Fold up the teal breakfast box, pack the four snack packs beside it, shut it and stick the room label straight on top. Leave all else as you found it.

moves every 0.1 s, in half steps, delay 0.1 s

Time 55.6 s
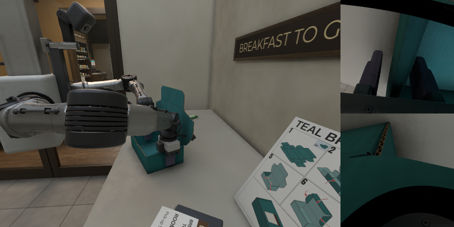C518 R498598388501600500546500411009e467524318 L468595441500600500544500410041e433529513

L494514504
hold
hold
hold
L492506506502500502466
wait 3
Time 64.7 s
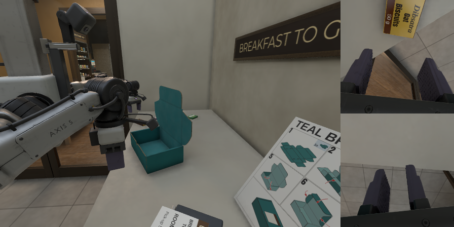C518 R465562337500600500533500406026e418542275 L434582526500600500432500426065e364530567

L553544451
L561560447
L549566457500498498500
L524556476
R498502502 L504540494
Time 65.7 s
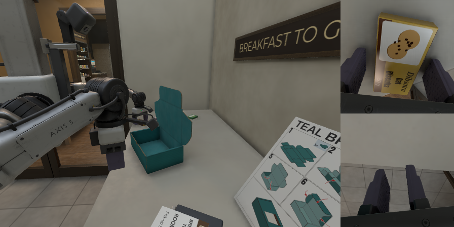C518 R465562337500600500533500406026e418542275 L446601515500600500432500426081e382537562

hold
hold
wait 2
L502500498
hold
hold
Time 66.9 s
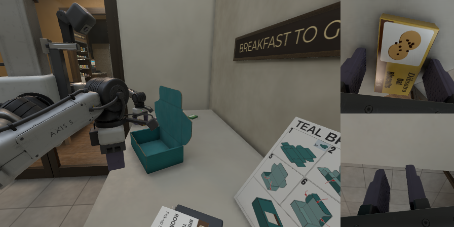C518 R465562337500600500533500406026e418542275 L446601515500600500432500426076e382537562

L500500500500500500460
L500500500500500500460
L500500500500500500460
L500500500500500500490
L500478490500496500490
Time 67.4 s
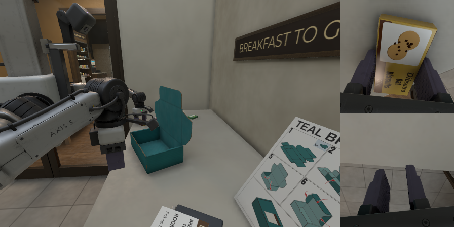C518 R465562337500600500533500406026e418542275 L446601515500600500432500426054e382537562

L500440474500490500490e508468496
L503414456500482500500
L503412442500476500500
L501422428500472500500
L502434416500470500500
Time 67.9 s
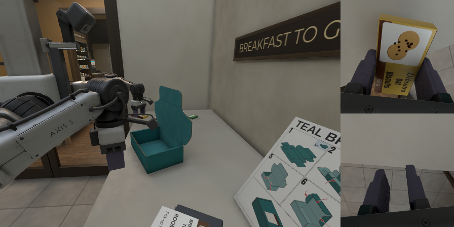C518 R465562337500600500533500406026e418542275 L447583504500600500444501417054e386530560

L504448406500470502500e561462463
L506464400500470502500e569464453
L512480396500472500500e573474447
L518490396498472500500e577480435
L528494397498472500500e577484429
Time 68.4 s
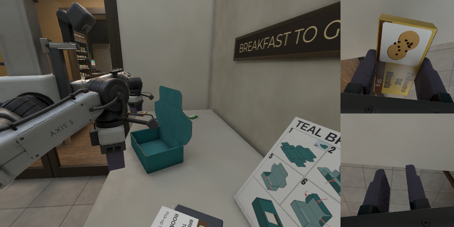C518 R465562337500600500533500406026e418542275 L448573478500600501469501405054e403520548

L540498399498470498500e575488423
R500500500 L548502403500470500500e572492419
L550502407500470500500e566496415
L552502407500472498500e560500413
L554504407498472498500e554500409
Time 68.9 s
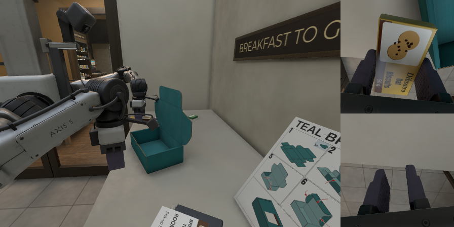C518 R465562337500600499533499406026e418541275 L460573451499600501497501400054e423517526

L556504407498472500500
L556504407500472498500
L554502407500472498500
L554504409500472498500
L556504409500472498500e524508394
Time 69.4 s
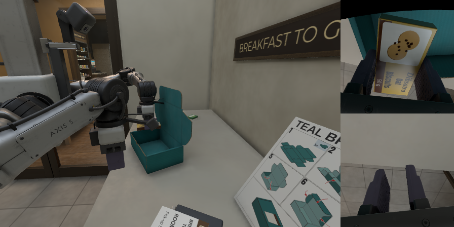C518 R465562337500600499533499406026e418542275 L474573425499600500524501403054e436519500

L556504409500472498500e518510390
L550520419498474498500e514522400
L539552439498480498500e509538422
L527582464500488500500e507554446
L512598488e504558476
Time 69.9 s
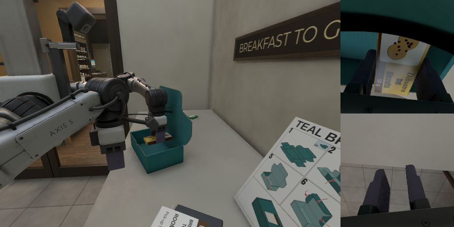C518 R465562337500600499533499406026e418541275 L487581404499600500545500411054e441524473

L504590502e504548492
L502562506e502532500
L502536504e500524504
L502522502e500514500
L502512500e498506502
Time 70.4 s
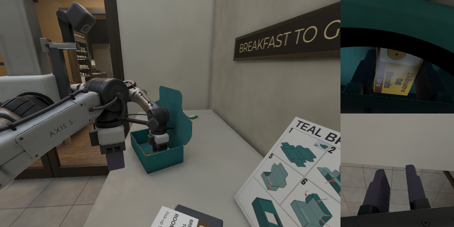C518 R465562337500600500533500406026e418542275 L487599404499600500546500411054e442536469

hold
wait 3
L500500500500500500518
hold
hold
hold
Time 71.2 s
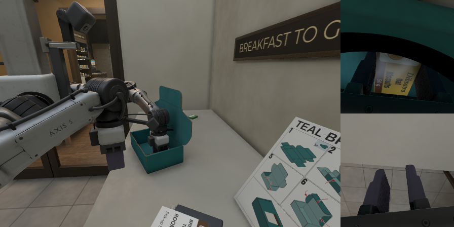C518 R465562337500600500533500406026e418541275 L488600404499600500546500411054e442537469

hold
hold
hold
hold
L500476500
L500434500
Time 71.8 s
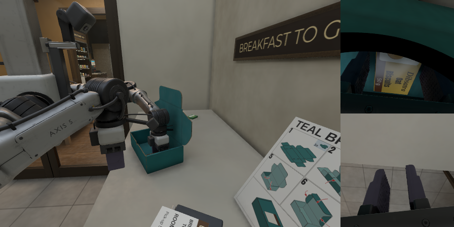C518 R465562337500600500533500406026e418541275 L488600404499600500546500411072e442537469

L498404502
L494396506e494436514
L481414528
L465446559500502500500
L452474583
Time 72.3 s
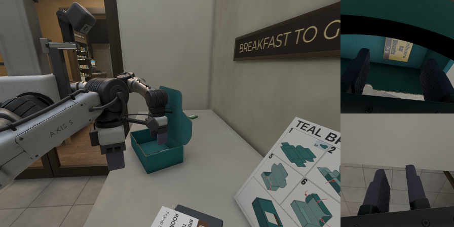C518 R465562337500600500533500406026e418542275 L486578406500600500546500411072e441523474

L448490593e482476608
L446496593500502502500e476480606
L446498593e470486603
L446500595500502502500e464490601
L446498595
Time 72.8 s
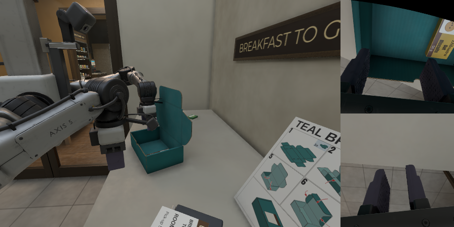C518 R465562337500600500533500406026e418541275 L472574430500600500544500410072e435517502

L446498595502502500500
L446498595502504500500
L446500595500504502500
L450500595e434498587
L458502599500502502500e430500581
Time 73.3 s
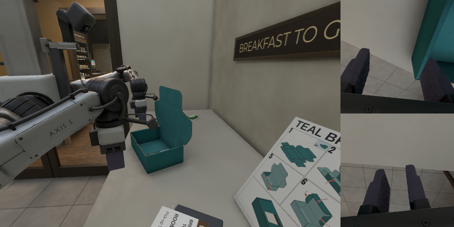C518 R465562337500600500533500406026e418542275 L458572455500600500542500409072e422516528

L470504603e429508577
L484510606500502502500e429516571
L498514606e435520559
L512516604502502500500e443520547
L524516602502504500500e453522537
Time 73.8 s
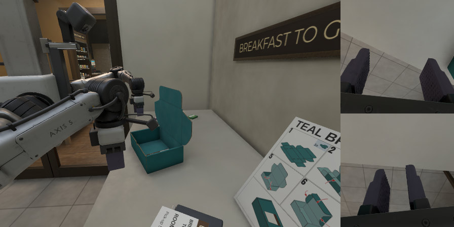C518 R465562337500600500533500406026e418542275 L451574483500600499540500409072e403518548

L528518601e459518529
L530518601500502500500
L530518601
L530518601502502500500
L530518601
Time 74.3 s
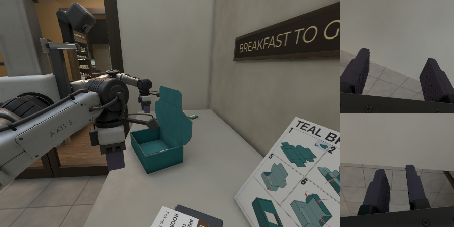C518 R465562337500600500533500406026e418542275 L459579511499600499538500408072e392524556

L530518601500502500500
L523514578
L511508536
L504502506
hold
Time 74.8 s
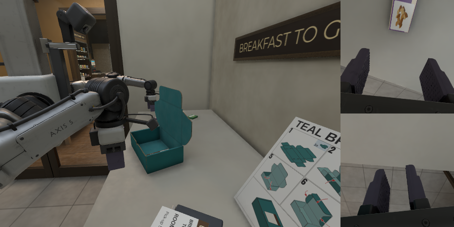C518 R465562337500600500533500406026e418542275 L465583532499600499537500407072e389528558

hold
hold
L538520517500500500496e530500485
L573544531500498500500
L581560532500496498500
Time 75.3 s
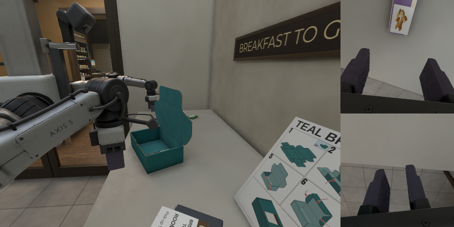C518 R465562337500600500533500406026e418542275 L468584534499600500537500407072e391528557

L568566525
L538556517
L510540506
L500528500
L500518500
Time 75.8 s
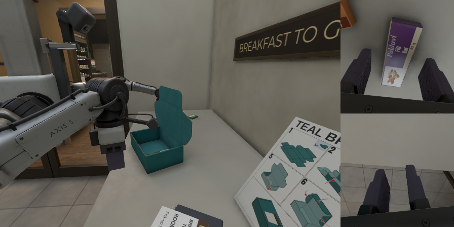C518 R465562337500600500533500406026e418542275 L482599539499600500538500408068e403536550

L502508500
hold
hold
hold
L500502500500500500460
L500500500500500500460
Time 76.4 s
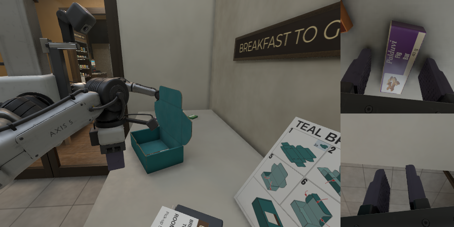C518 R465562337500600500533500406026e418542275 L482601539500600500538500408068e403537550

L500500500500500500460
hold
L500500500500498500460
L500500500500498500460
L500500500500500500460
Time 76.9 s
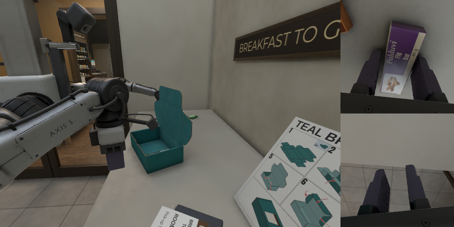C518 R465562337500600500533500406026e418542275 L482601539500600500539500408040e403537550

hold
L496480492
L488442478e492466506
L483416464e486452508
L475414452500498502500e482454508
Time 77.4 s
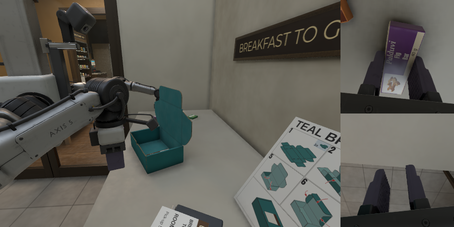C518 R465562337500600500533500406026e418542275 L481596537500600500539500408035e402534551

L467424439e484458506
L463434427500498500500e486462504
L460450419e490470502
L456468413500498502500e492474500
L454482411
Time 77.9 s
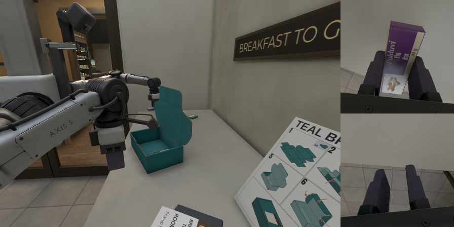C518 R465562337500600500533500406026e418542275 L472576520500600501540500408035e398523553

L452490407498498502500
L452494405
L452496405500498500500
L454496405500498500500
L460496405e533484473
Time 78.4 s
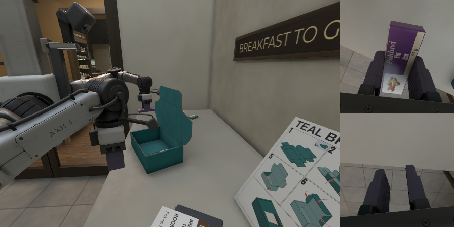C518 R465562337500600500533500406026e418542275 L459573495500600501542501409035e400519550

L470496401e545478459
L486498398498498500500
L504500398
L522502398500498500500
L538504403500498500500
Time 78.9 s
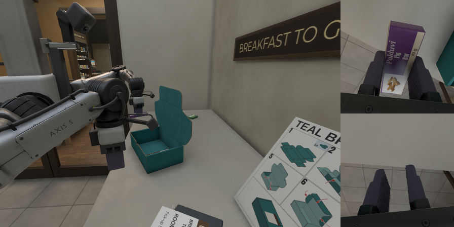C518 R465562337500600500533500406026e418542275 L453572468500600500543500410035e413515538

L548504407e564498415
L554502411498498500500e556500415
L554504413e552504411
L554506411
L554506411500498498500
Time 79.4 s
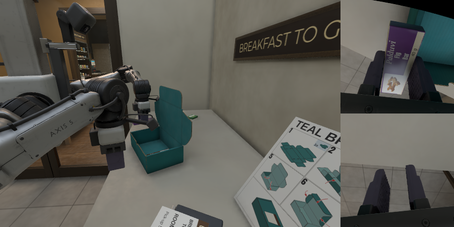C518 R465562337500600499533500406026e418542275 L465574443499600500545501411035e429516515

L547524423
L537554445
L525582468
L512596490e512554482
L504586502e506540494
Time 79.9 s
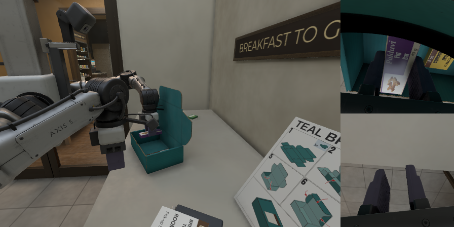C518 R465562337500600499533499406026e418542275 L476584425499600500546501411035e438524495

L500558504
L500534502
L502522500
L500514500
hold
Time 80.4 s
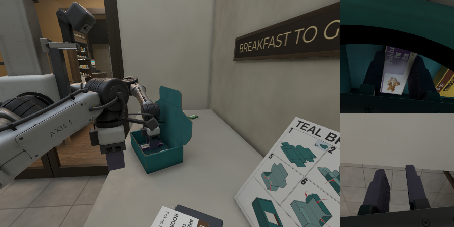C518 R465562337500600500533500406026e418542275 L477599425500600500546500411035e439532494

L500500502
hold
hold
L500500500500500500535
hold
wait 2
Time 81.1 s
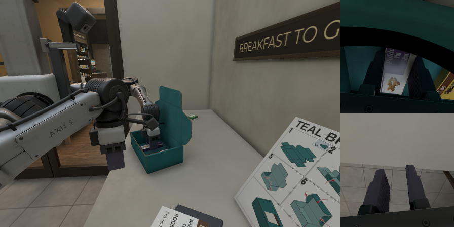C518 R465562337500600500533500406026e418542275 L477600425500600500546500411035e439532494

hold
hold
hold
hold
L500476500
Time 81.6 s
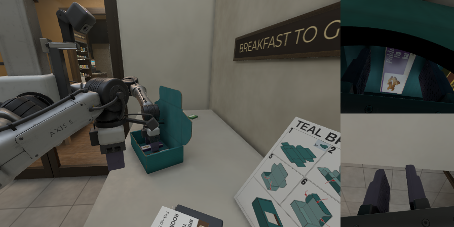C518 R465562337500600500533500406026e418542275 L477600425500600500546500411070e439532494

L500434500
L498404502
L494396506e488438512
L482414526500504500500e481444532
L465446557500514500500e473460563
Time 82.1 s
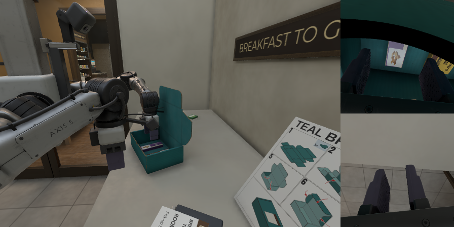C518 R465562337500600500533500406026e418542275 L476582425500600500546500411070e438522496

L450472581500522502500
L444488591500524502500
L444494593500524502500
L446496591500524502500
L446496593500524500500e440496589
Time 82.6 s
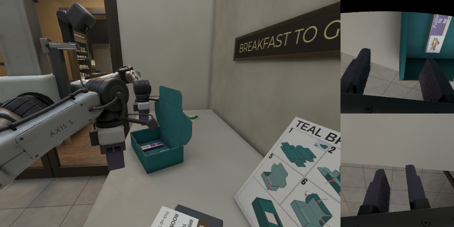C518 R465562337500600500533500406026e418542275 L464573446500600500529500404070e428517519

L448498595500524500500e434498587
L456500599502526502500e430508585
L468502601502526502500e429512577
L482504604500526502500e427514571
L496506606500526500500e431514559
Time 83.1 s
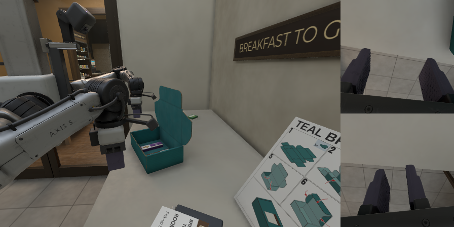C518 R465562337500600500533500406026e418542275 L452573472500600500506500400070e410517542

L508510606500524500500
L518510606502522500500
L522510604502524500500
L524510602500524500500
L524512602500524500500
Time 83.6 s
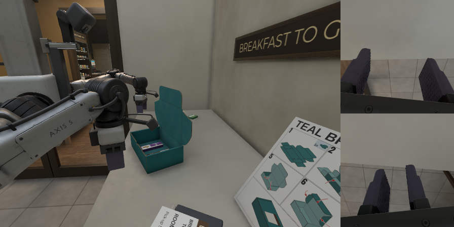C518 R465562337500600500533500406026e418542275 L454575501500600500482500402070e393523555

L524512604502524500500e472510515
L524510604502522500500e474508514
L524508602502522500500e482510510
L524510602500524500500e484508508
L524510604500524498500
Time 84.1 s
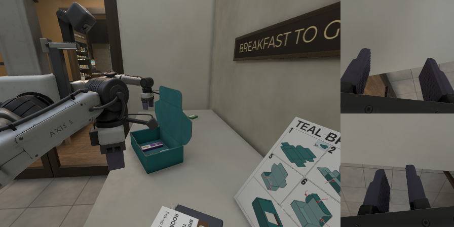C518 R465562337500600500533500406026e418542275 L460577529499600500461500408070e385527560

L524510604502524498500
L524512602502524500500
L526510603502524500500
L526510603500524500500
L526510603500524498500
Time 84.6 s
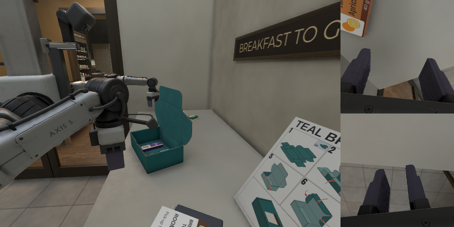C518 R465562337500600500533500406026e418542275 L467580558499600500441500419070e386530560

L526510603502524498500e540508481
L521508578502518500500e538506479
L511504534e522504488
Re500506500 L504502506e504498496
L502500498502500498500
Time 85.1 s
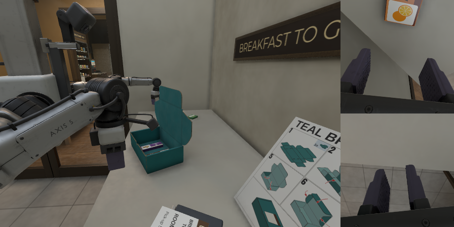C518 R465562337500600500533500406026e418541275 L472583579499600500428499430070e394533556

hold
hold
hold
hold
hold
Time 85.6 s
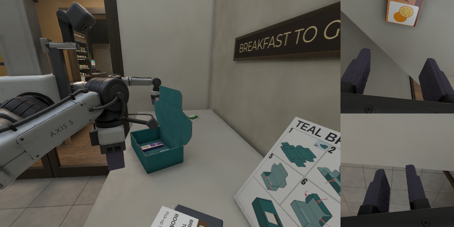C518 R465562337500600500533500406026e418542275 L472582579500600500428500430070e394532556

L502500500
hold
hold
hold
L526522474500500500503
L553544449
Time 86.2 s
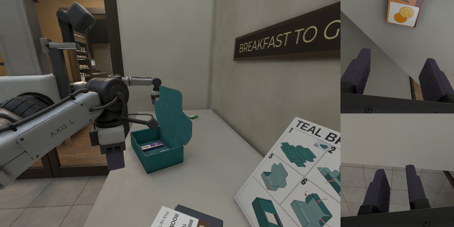C518 R465562337500600500533500406026e418542275 L472582579500600500428500430070e394532556

L561560441
L551566453
L526556476
L506538494
L498524502
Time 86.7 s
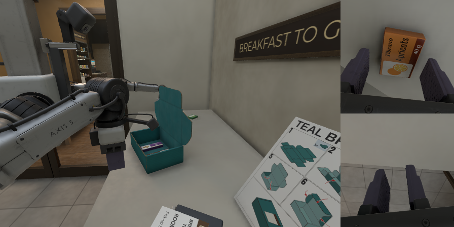C518 R465562337500600499533499406026e418542275 L485597568500600500428500430073e406540548

L500518502
L500510500
hold
hold
hold
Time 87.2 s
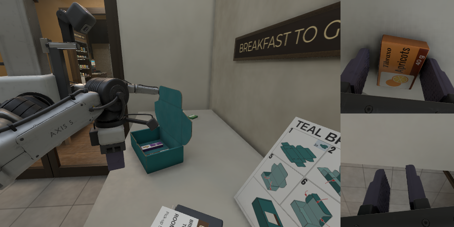C518 R465562337500600500533500406026e418542275 L485601568500600500428500430073e406542548

hold
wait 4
L500500500500500500460
L500500500500500500460
L500500500500500500460
L498500500500500500460
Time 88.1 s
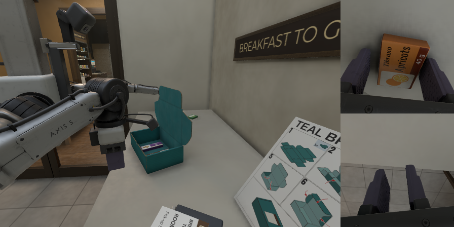C518 R465562337500600500533500406026e418542275 L485601568500600500428500430066e406542548

L498500500500500500460
L500500500500500500460
L502500500500500500490
L500500500500500500490
L496478492500498500490
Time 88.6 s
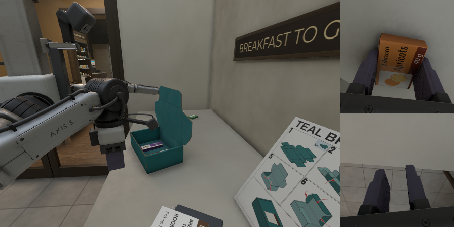C518 R465562337500600500533500406026e418542275 L484601568500600500428500430051e406542548

Re500500500 L490438476500492500500e480458516
L485412458500486500500e470442521
L477408442500482502500
L471422427498478502500
L468436415498478500500
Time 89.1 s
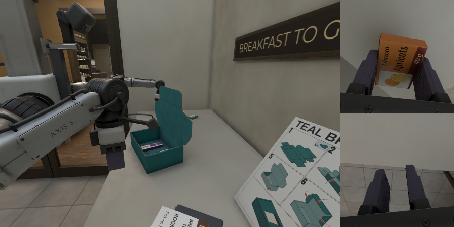C518 R465562337500600500533500406026e418542275 L480583557500600501437501423051e400532552

L464454407498478500500
L462472399498478502500e478478510
L460488397498478502500e486482506
L460494395500478502500e492486502
L460496395500478502500e500488498
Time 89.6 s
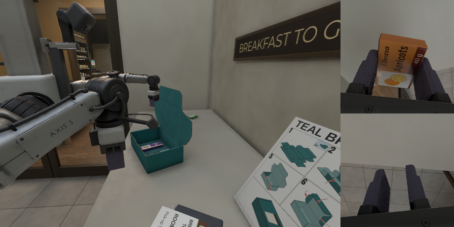C518 R465562337500600500533500406026e418542275 L470574532500600501454501411051e393525556

L460496393498478500500e504490496
L462496395498478500500e510488492
L460498393498480500500
L460496393498480502500
L460496393500478502500
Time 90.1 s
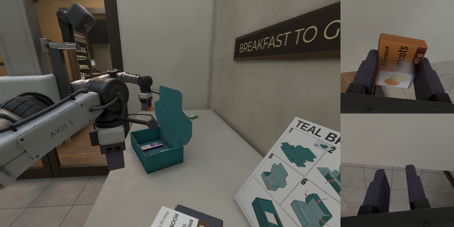C518 R465562337500600500533500406026e418542275 L459573503500600501473501404051e395522554

L464496393500478500500
L470498391498478500500e549480461
L484498390498478502500e561478447
L500500390500478500500e569482435
L518500390498476500500e573488425
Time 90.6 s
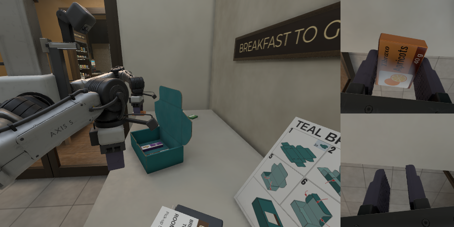C518 R465562337500600500533500406026e418542275 L452572474500600501494501400051e407517544

L536500395498478500500e574494417
L548502399500478500500e570496411
L552504401500478500500e564500407
L554504403498480500500e556502407
L556504403498480498500
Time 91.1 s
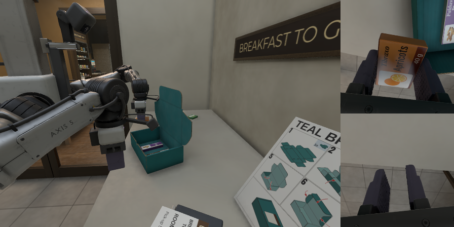C518 R465562337500600499533499406026e418542275 L463573446499600501515501401051e426515521

L556504405500478498500
L556504403500478498500
L558504403500480498500
L558504405500480498500e526510388
L556512409498480500500e520516388
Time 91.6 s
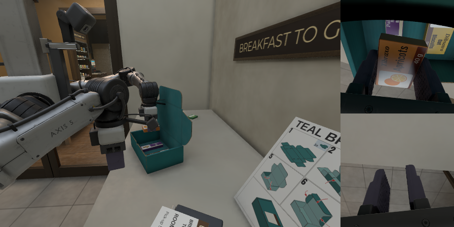C518 R465562337500600499533499406026e418542275 L478574420499600501534501406051e438518493

L552526413498480498500
L539554435500486498500
L523586468500494498500
L510588494
L504562506
